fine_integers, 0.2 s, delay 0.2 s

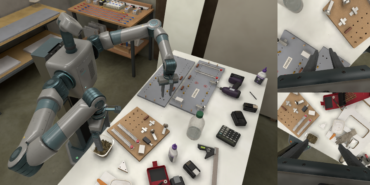R 425 -399 1165, 0 -1 -100, 18 -98 0, 122. L 626 145 969, 0 0 -100, -88 -48 0, 44. Base. Camera 750 -828 1971, -23 67 -71, 95 30 -2
42472,-39860,116468,31242,2783,-6,12173,62569,14525,96926,-27017,15987,4,4358,0,0,0

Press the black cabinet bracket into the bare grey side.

42457,-39907,116446,31251,2781,-4,12173,60571,2665,96855,-28469,13305,7,4358,-1,-1,-2
